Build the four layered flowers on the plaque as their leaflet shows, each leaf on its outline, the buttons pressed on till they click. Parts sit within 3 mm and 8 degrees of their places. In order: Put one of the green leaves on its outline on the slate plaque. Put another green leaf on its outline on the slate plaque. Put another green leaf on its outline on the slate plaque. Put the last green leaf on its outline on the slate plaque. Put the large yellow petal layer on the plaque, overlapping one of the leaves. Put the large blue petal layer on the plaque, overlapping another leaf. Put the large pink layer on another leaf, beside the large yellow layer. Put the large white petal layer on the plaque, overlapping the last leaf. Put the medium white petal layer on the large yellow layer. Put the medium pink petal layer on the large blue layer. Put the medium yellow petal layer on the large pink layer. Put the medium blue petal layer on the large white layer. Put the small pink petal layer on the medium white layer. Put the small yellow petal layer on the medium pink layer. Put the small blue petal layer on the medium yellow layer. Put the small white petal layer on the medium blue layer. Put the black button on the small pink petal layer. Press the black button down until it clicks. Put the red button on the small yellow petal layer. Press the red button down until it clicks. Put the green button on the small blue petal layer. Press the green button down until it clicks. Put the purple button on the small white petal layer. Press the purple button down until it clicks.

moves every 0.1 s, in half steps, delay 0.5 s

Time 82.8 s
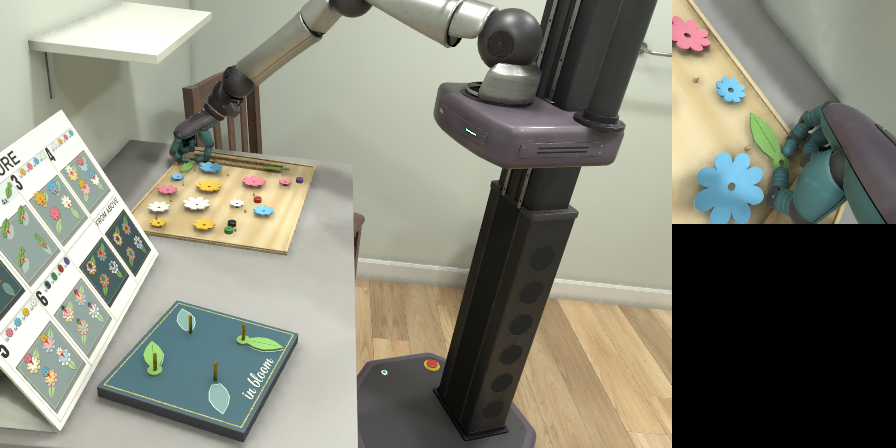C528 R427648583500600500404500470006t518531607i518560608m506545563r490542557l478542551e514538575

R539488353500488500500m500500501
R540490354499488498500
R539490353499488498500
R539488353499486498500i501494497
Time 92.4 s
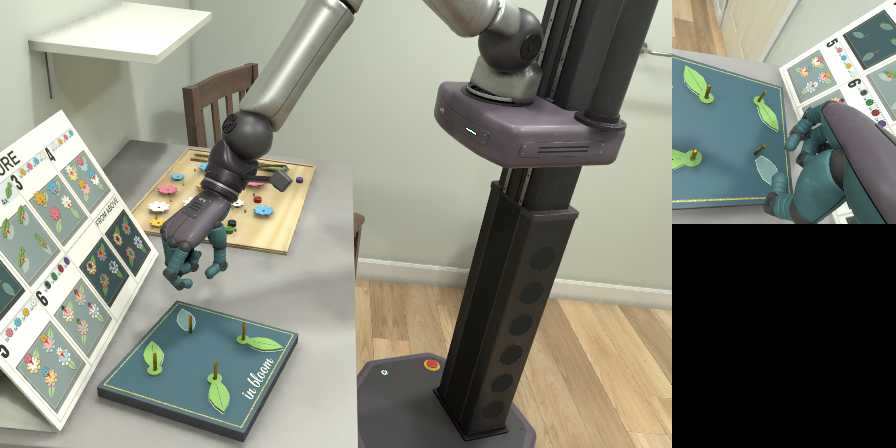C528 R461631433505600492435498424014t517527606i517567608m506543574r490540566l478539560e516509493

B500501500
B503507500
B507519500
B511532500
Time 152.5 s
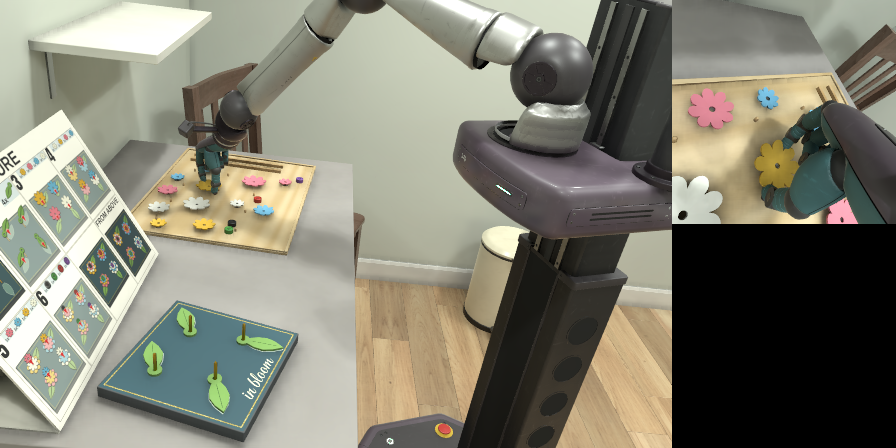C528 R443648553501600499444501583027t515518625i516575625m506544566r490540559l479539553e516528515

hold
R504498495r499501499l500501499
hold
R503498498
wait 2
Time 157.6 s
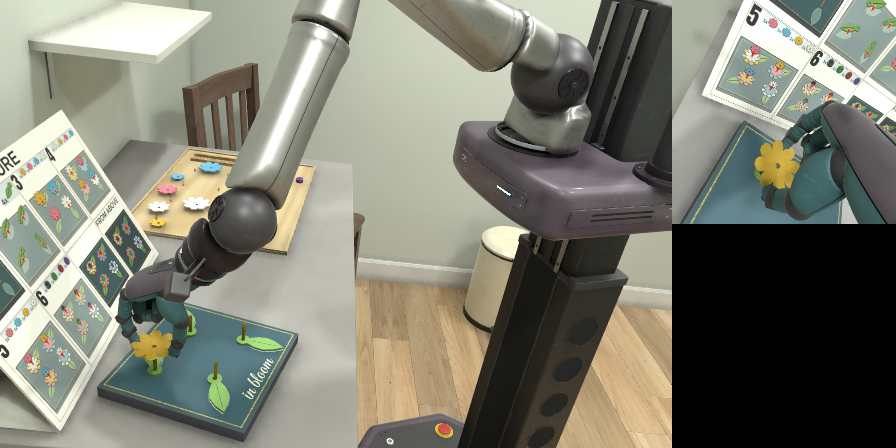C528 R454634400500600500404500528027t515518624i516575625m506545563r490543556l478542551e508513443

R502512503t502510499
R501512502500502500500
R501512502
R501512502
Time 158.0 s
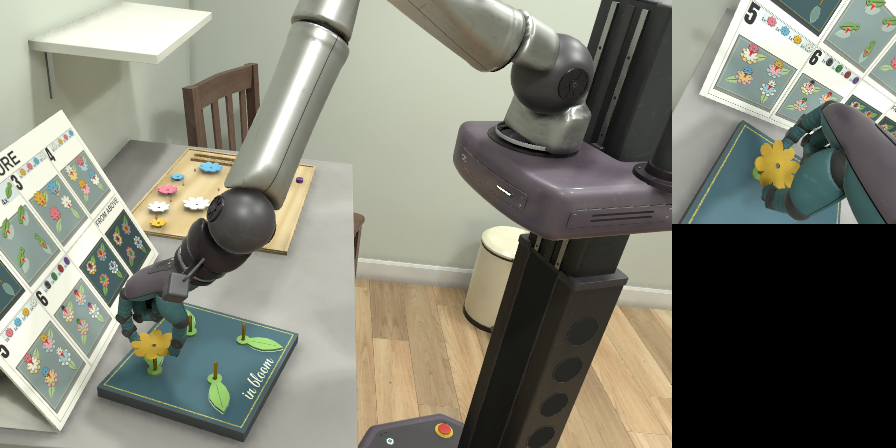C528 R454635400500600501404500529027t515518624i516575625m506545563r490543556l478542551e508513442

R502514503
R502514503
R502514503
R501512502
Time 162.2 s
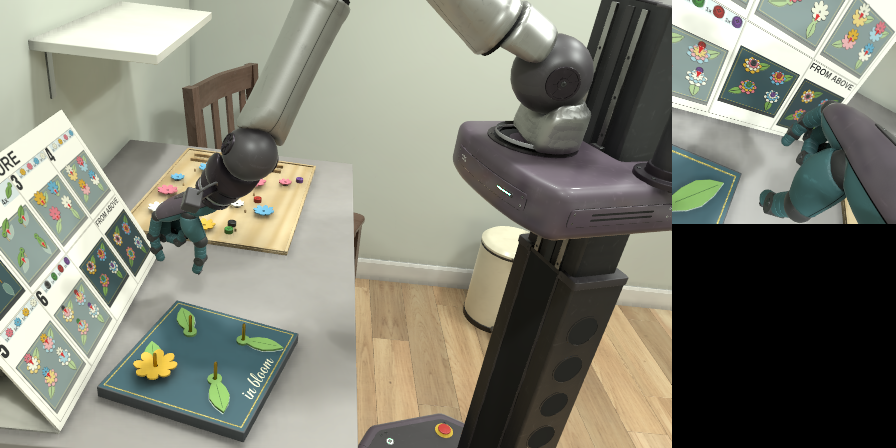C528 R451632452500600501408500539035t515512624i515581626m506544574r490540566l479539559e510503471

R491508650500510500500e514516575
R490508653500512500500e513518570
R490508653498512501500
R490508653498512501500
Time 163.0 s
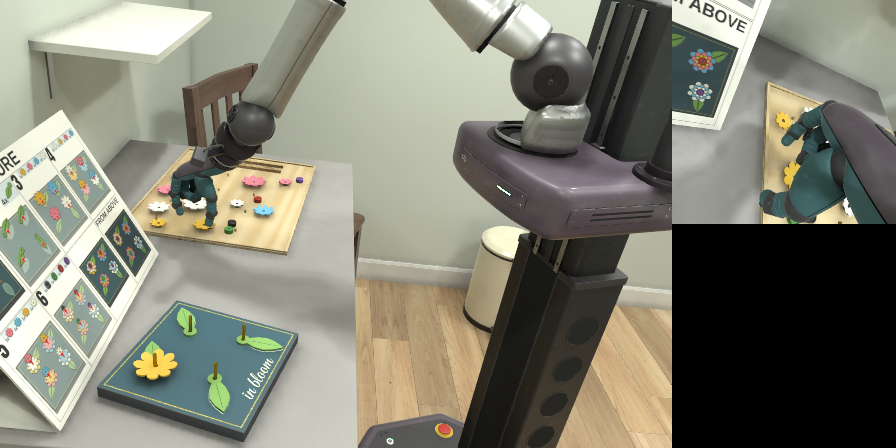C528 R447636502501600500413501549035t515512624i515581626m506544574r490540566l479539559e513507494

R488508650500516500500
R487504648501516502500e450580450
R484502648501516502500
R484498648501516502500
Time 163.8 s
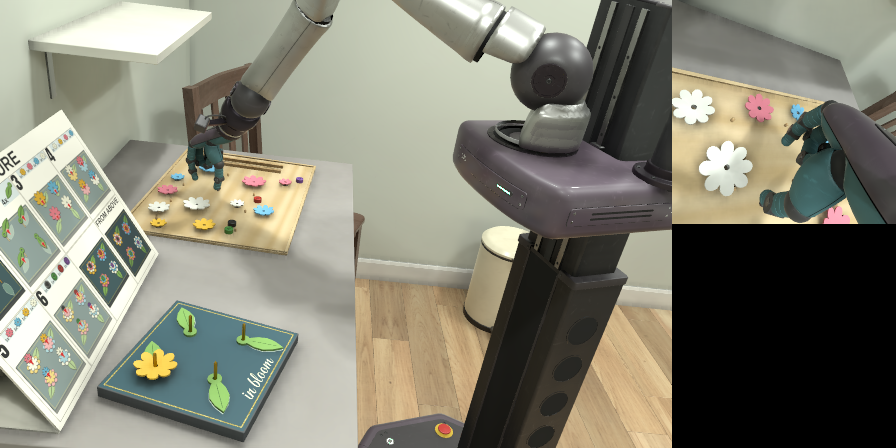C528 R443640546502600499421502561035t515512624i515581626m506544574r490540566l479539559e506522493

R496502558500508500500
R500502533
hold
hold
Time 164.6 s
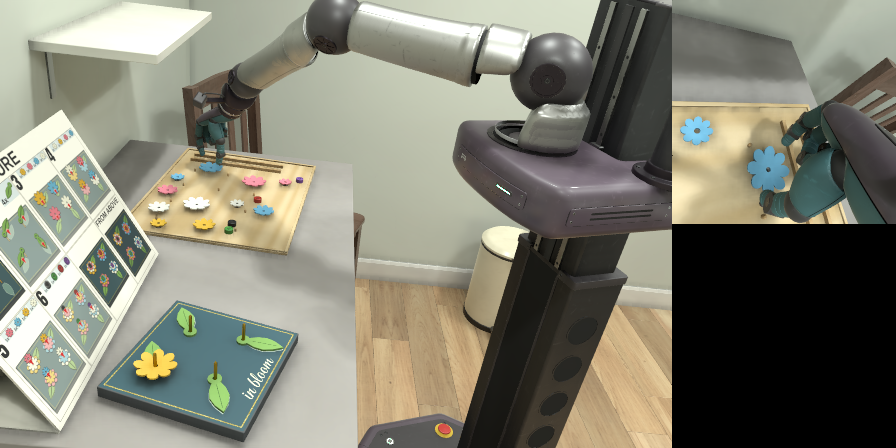C528 R440641579501600498430502571035t515512624i515581626m506544574r490540566l479539559e505544500

R502504499501500502500
R503514498502500503500
R504524499
R506532498
R503530498
R503524498
hold
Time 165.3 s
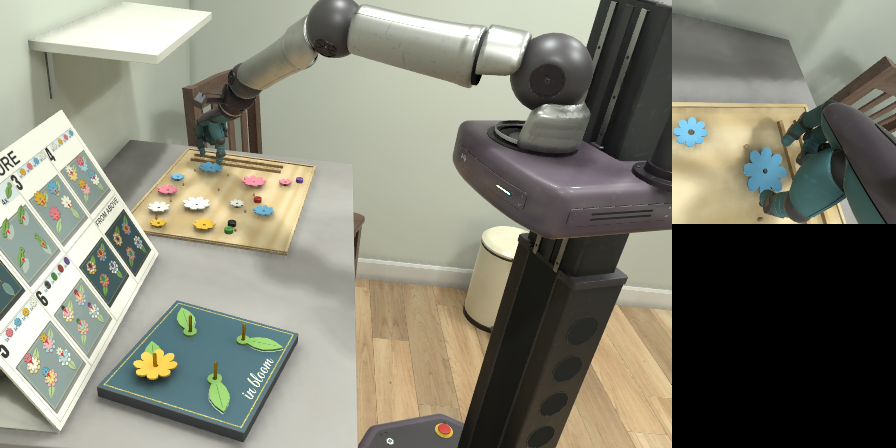C528 R439642579501600499430501571035t515512624i515581626m506544574r490540566l479539559e505545500

R502506499
hold
hold
Rt500505500i500495500
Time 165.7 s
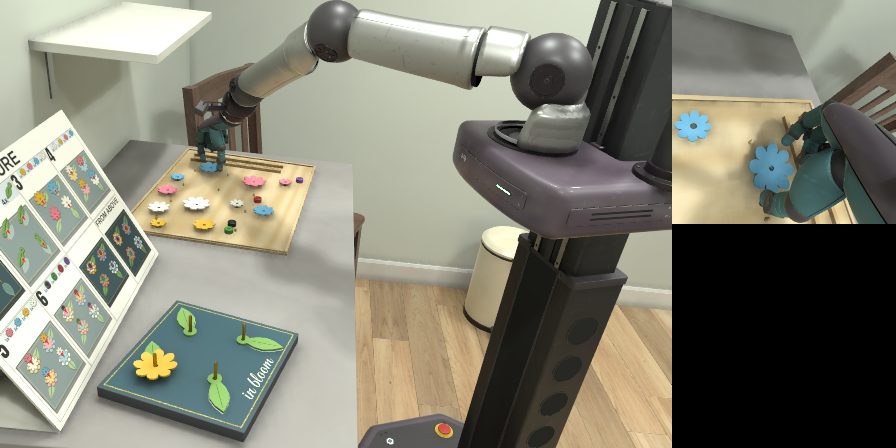C528 R440647579500600499430500571035t515512624i515581626m506544574r490540566l479539559e506548501

hold
Ri500495500
Rt500499500i500498500
Rt500503500i500496500
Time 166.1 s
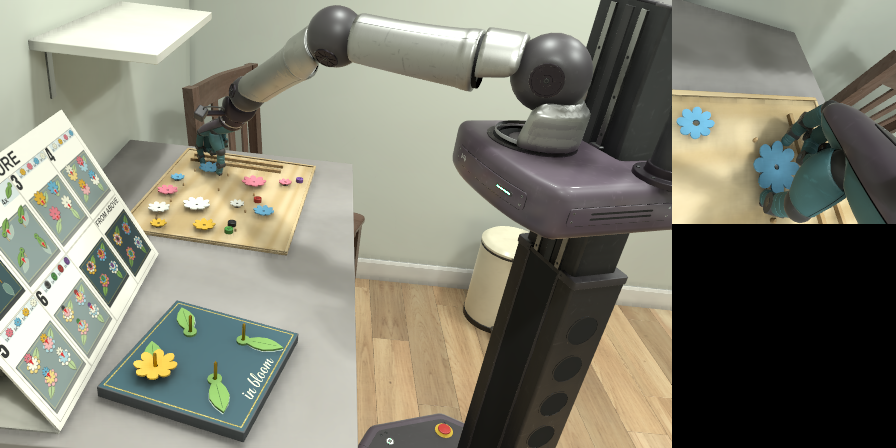C528 R439648579500600500430500571035t515512624i515581626m506544574r490540566l479539559e506549501

Rt500508499i500492499m500500497r500501498l500501498
Rt501511499i501491499r500500497l501500497
Rt501512498i501489498m500500497l501500497
Rm500500497r500500497l501500497
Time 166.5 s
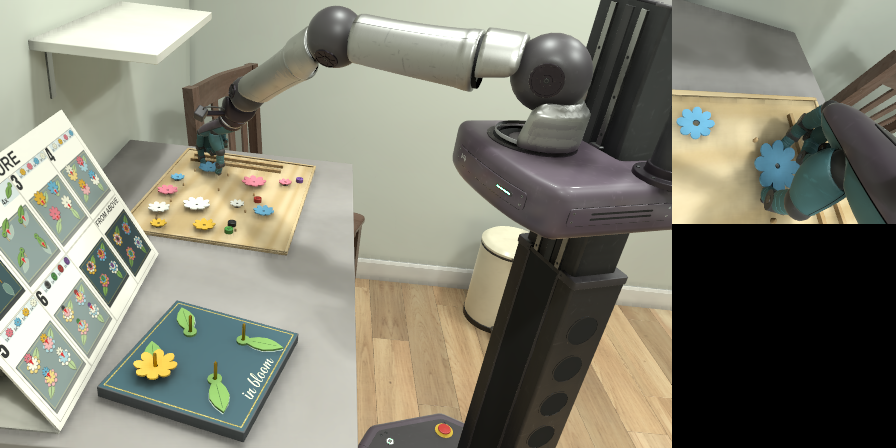C528 R439648579500600500430500571030t515515625i515576626m506544574r490540566l479539559e506549501

Ri501489498m500500497r500500497
Rt500510499m500500497l500500498
Rm500500497r500500497l500500498
hold
Rm500500497r500501497l500501498
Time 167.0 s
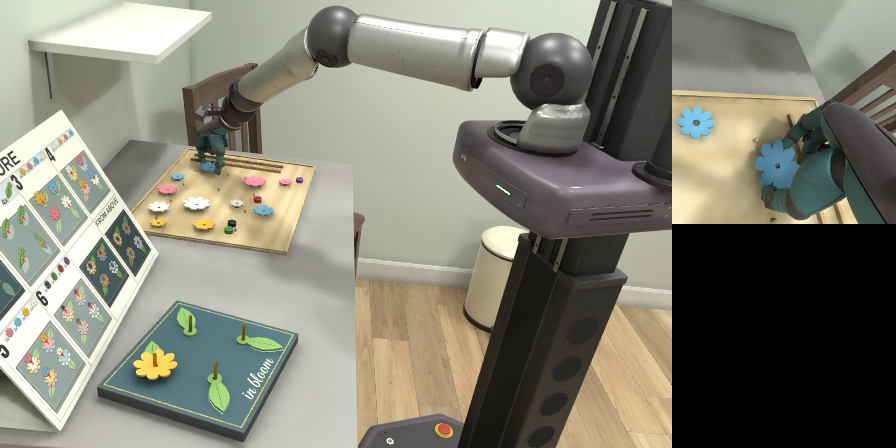C528 R439648579500600500430500571027t515518624i515575625m507544570r490540562l479539556e506549501

hold
hold
Rm500501498r500501499l500501499
hold
R505498496
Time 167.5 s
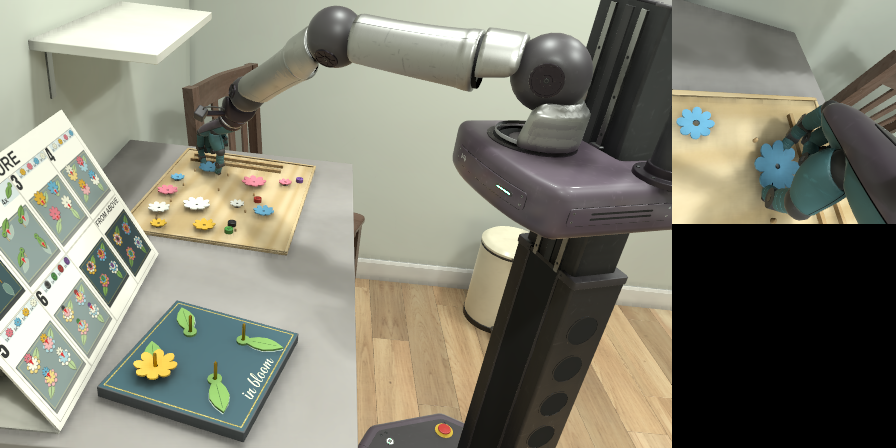C528 R439648579500600500430500571027t515517624i515575625m507544565r490540557l479540552e506549501

Rr499501499l500501499
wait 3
R503484498
R502470493
R507458470501498502500e489446473
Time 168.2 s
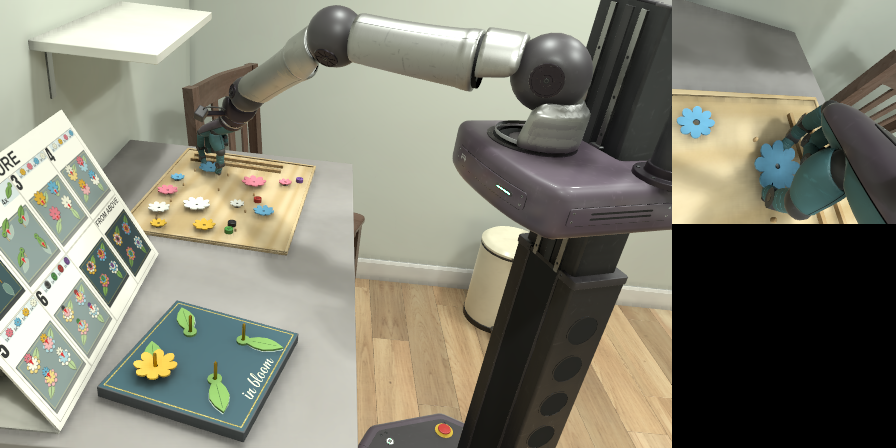C528 R440648579500600500430500571028t515517624i515575625m507545563r490542556l478542551e506549501

R510456437501494502500
R515464401500492500500
R519474376500490500500
R523484357499488498500
R525490351499488498500
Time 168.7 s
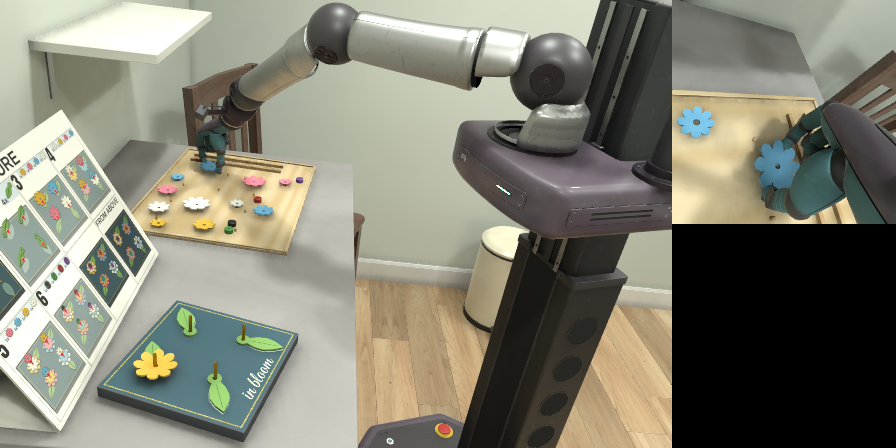C528 R440645578500600500430500571028t515517624i515575625m507545563r490542556l478542551e505545500

R525490348500486497500
R525488348500486497500
R522484347500484500500
R520484344500484500500
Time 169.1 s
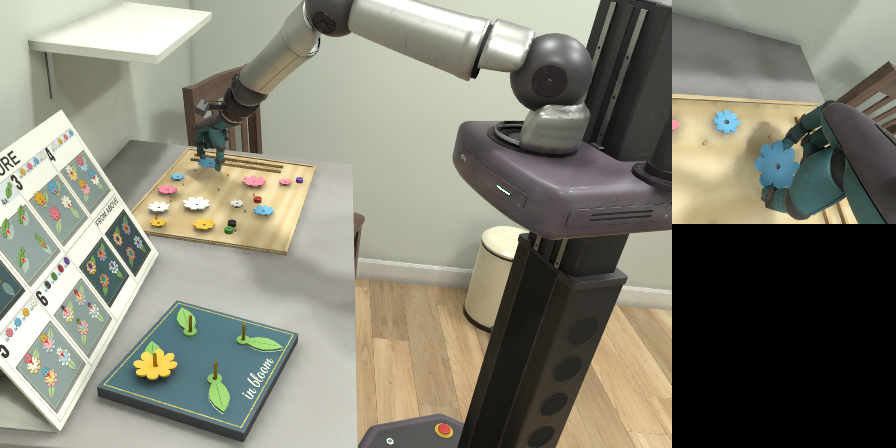C528 R442640561499600500426499568028t515517624i515575625m507545563r490542556l478542551e505529494

R518484346498484501500
R518484346498484501500
R521486349498484501500
R521486349500484500500
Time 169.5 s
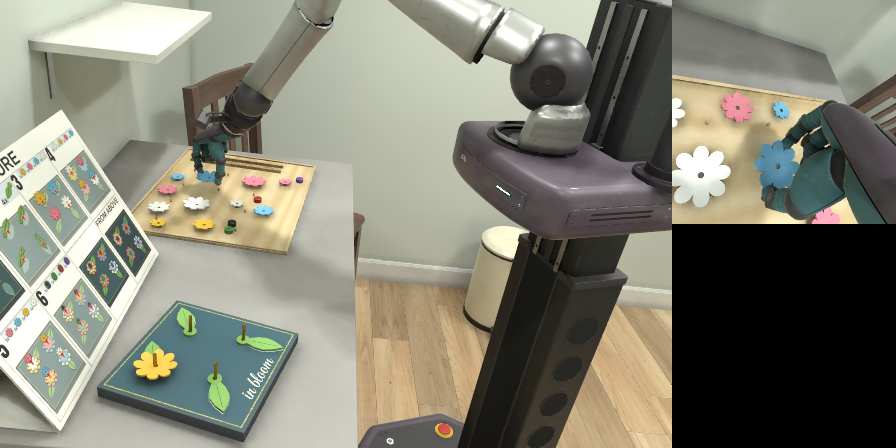C528 R445639541500600501423500563028t515517624i515575625m507545563r490542556l478542551e513514501

R522486350500486500500
R522486350500486500500e489478446
R523488352499486498500e489482446
R523488352499484498500
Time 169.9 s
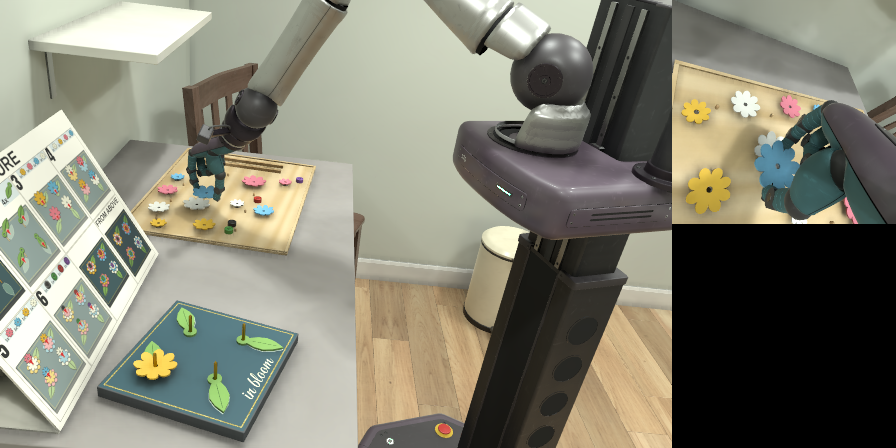C528 R448637518500600501418499557028t515517624i515575625m507545563r490542556l478542551e516508500

R523486352500484500500
R522486350500484500500
R522484350500486500500
R521484352500486500500e490492427
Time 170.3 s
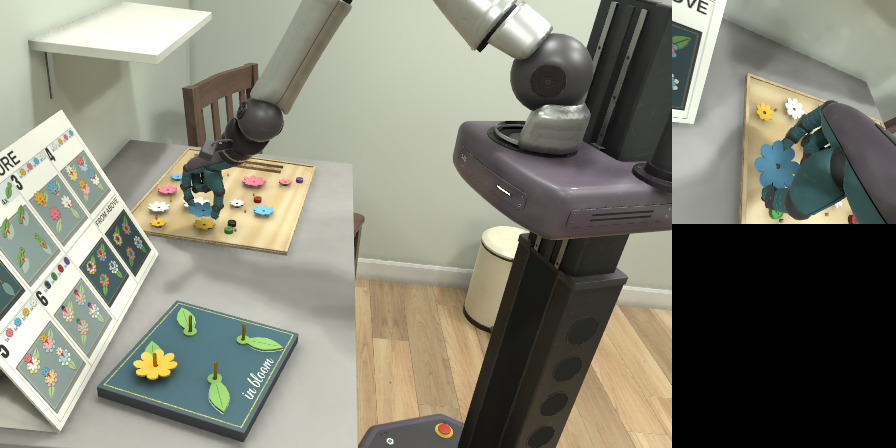C528 R451635494499600501413499550028t515517624i515575625m507545563r490542556l478542551e514504492

R523486352500486500500e491498429
R523490352500486500500
R523496352499488498500
R522500353499488498500
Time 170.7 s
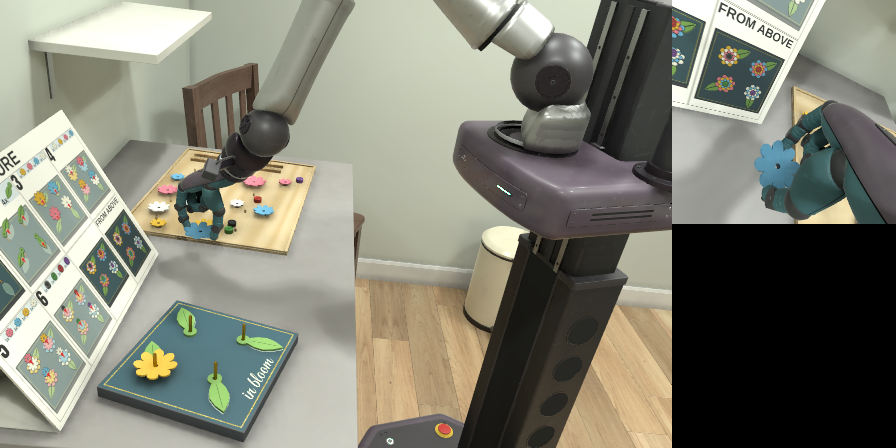C528 R455633468500600501409499541028t515517624i515575625m507545563r490542556l478542551e512502481

R519506366500490500500
R517510384500490500500
R514514416e489526456
R510514447
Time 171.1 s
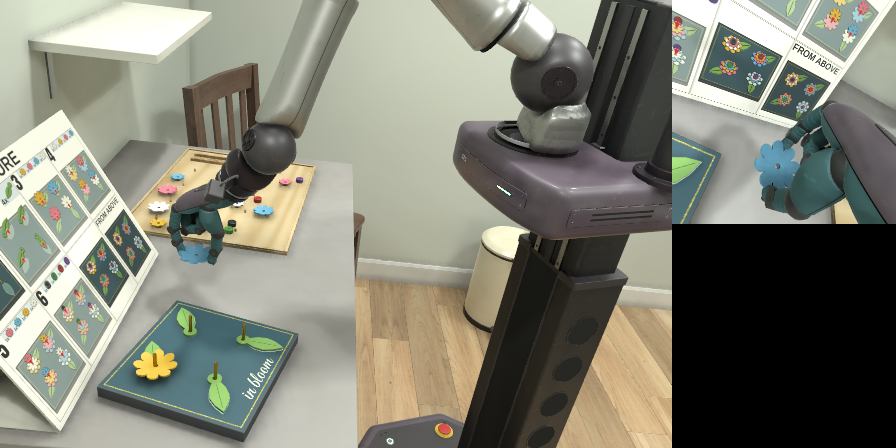C528 R457631448499600501407499535028t515517624i515575625m507545563r490542556l478542551e511501470

R507512472
hold
hold
hold
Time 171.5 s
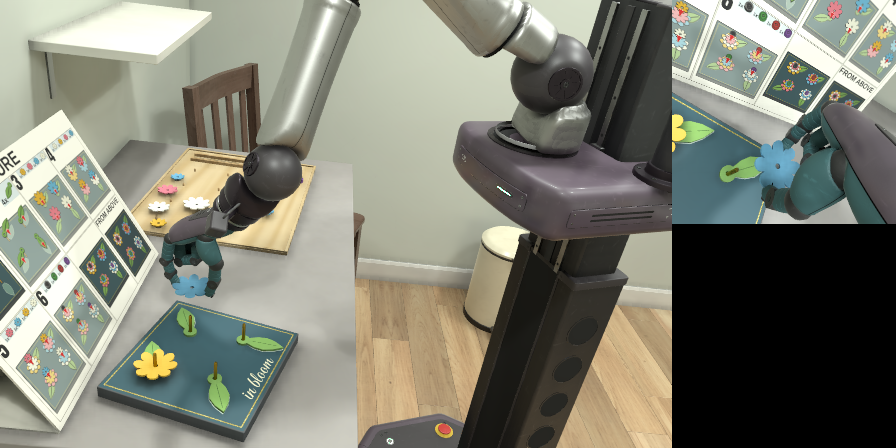C528 R460632427500600501405500530028t515517624i515575625m507545563r490542556l478542551e510504459

hold
R501500502
hold
R500500503
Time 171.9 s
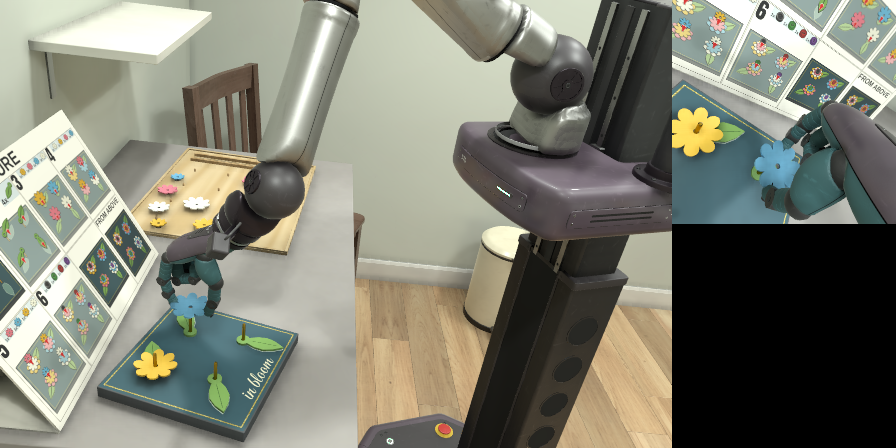C528 R461634422500600501404500529028t515517624i515575625m507545563r490542556l478542551e509507457

R501500504
R501500504
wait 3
R501500502
R501504502
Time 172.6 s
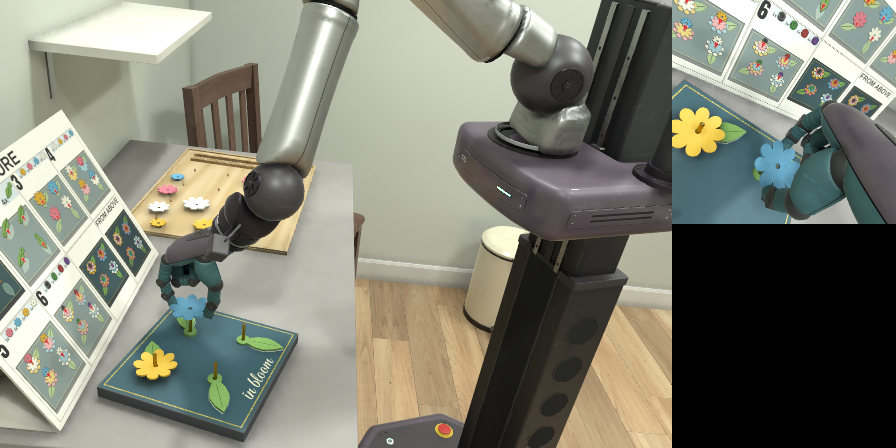C528 R461634422500600500404500529028t515517624i515575625m507545563r490542556l478542551e509507457

R501508502
R501510502
R501512502
R501512502
R502514503
R501514502
R501514502498500501500
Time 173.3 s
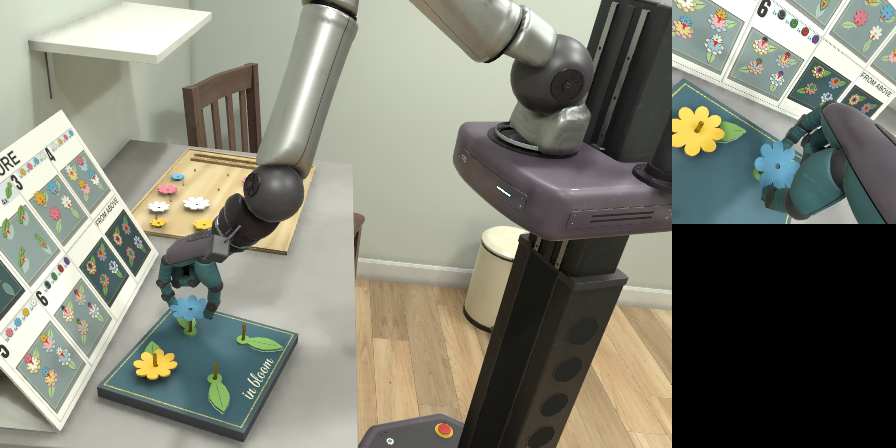C528 R461636422500600500404500529028t515517624i515575625m507545563r490542556l478542551e508508457

R501512502
R501512502
R501512502
R501514502
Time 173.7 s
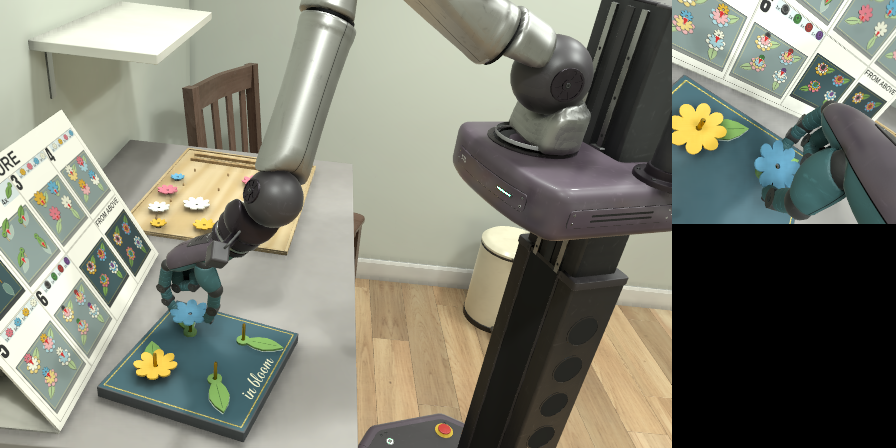C528 R461637422500600500404500529028t515517624i515575625m507545563r490542556l478542551e507509456

R501514502
R501514502
R501512502
R503510500t500505499i500495499r500501500
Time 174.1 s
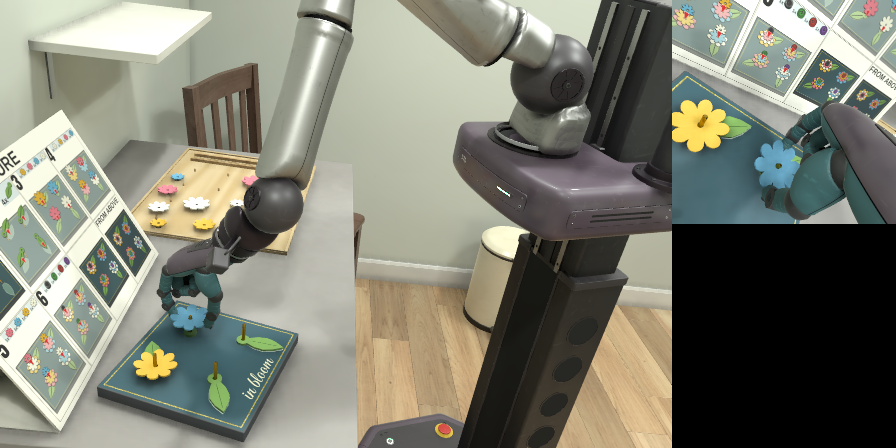C528 R461640422500600500404500529028t515517624i515575625m507545563r490542556l478542551e506511456

Rt499500500i500499500r500500499
Rt500498500i500502500r500499500
Rt500496500i500504500r500499500
R501498502t500496500i500506500m500499503r500499502l500499501
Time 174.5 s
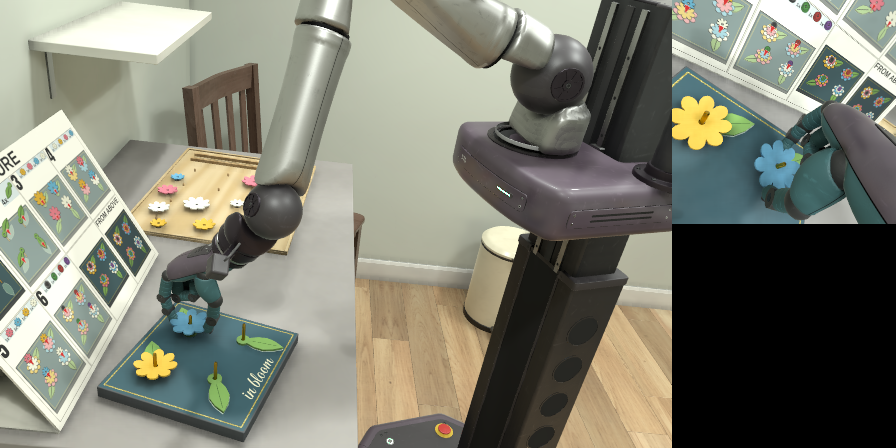C528 R461642422500600500404500529028t515517624i515575625m507545563r490542556l478542551e506513456

Ri500505500m500499507r500501504l501497503
Rm500498507r500499505l500499504
Rm500500506l501499503
Rt501500500m500500505r500499506l500501504
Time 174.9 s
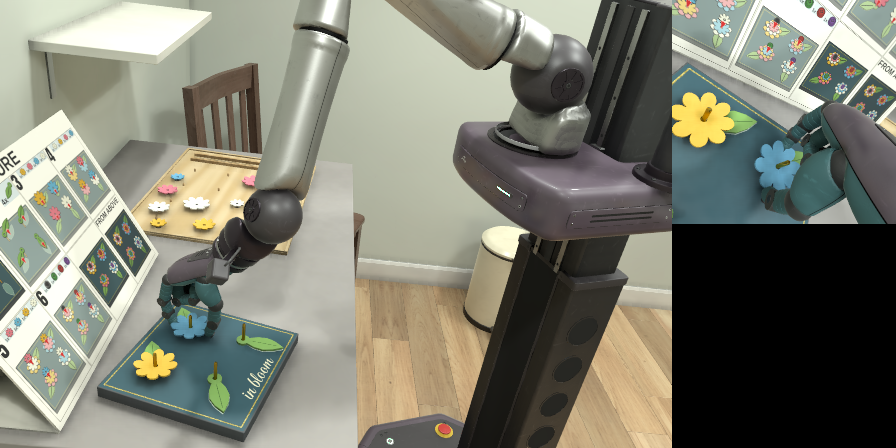C528 R461643422500600500404500529031t515515624i515577625m507545563r490541556l478542551e505514456

Rl501499504
Ri500499500l501499504
Rr500500502
hold
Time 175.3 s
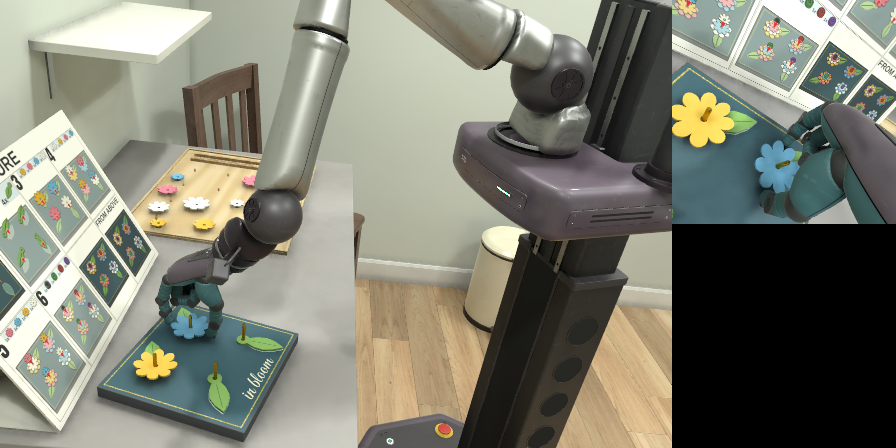C528 R461643422500600500404500529036t514512624i515582625m507543570r490540561l478540555e505514456

hold
R501486502
R502470503
R501448512500498500500
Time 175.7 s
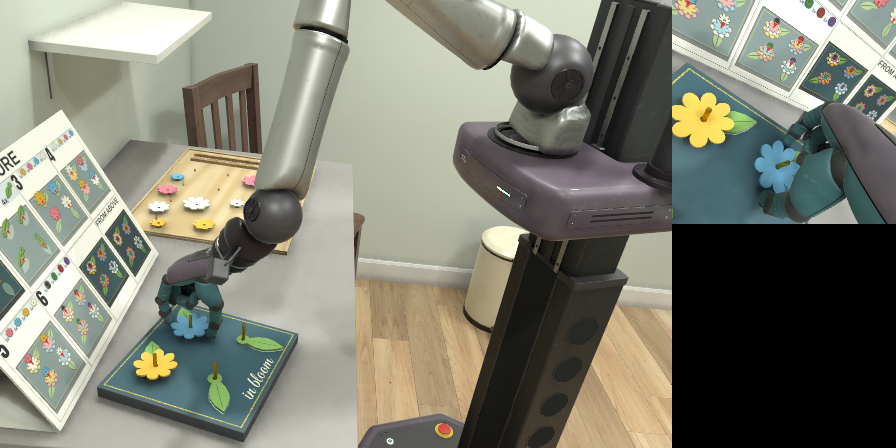C528 R461643422500600500404500529036t515512624i515581625m507543574r490540566l479539559e505514456

R503434528
R504440565e525442549
R506454601500498500500e523448570
R508474630e520460586
R509486644500498500500e520470593
R511498650500496500500e519482598
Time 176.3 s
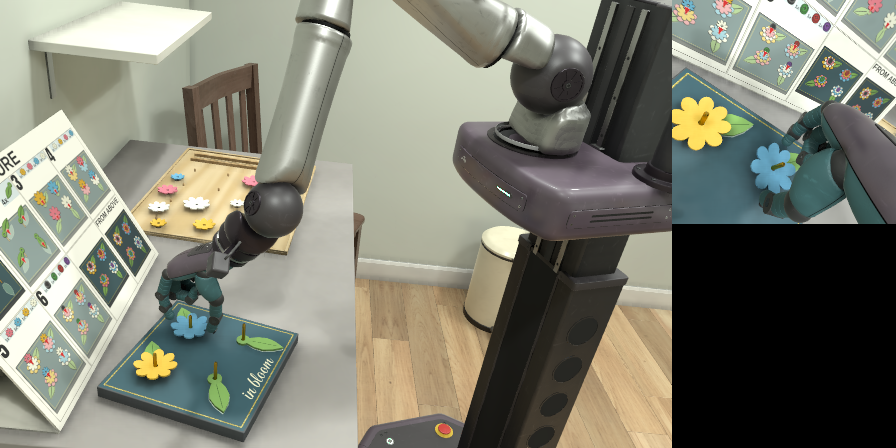C528 R461637423499600500404500529036t515512624i515581625m507543574r490540566l479539559e508508457

R510504653e520490603
R510510653500496500500e521500607
R510514653e523506610
R510516653500496500500e529510611
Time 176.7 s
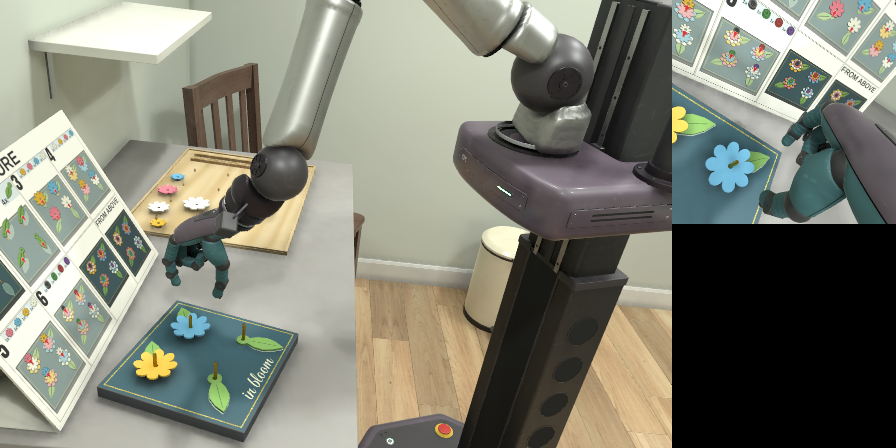C528 R461631440499600500404499528036t515512624i515581625m507543574r490540566l479539559e511501469

R510516653e536514613
R510514653500496500500e543516613
R512514652e549518614
R512512652500496500500e553520610
